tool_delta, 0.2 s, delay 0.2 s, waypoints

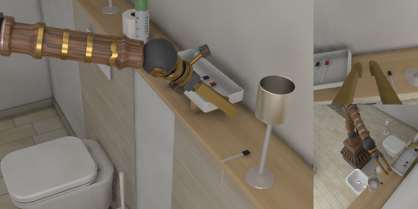R 209 816 1126, 62 70 35, 48 1 -88, 24. Camera 934, 1 59 81, 100 -1 0

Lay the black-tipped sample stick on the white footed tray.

R452577524499499500500
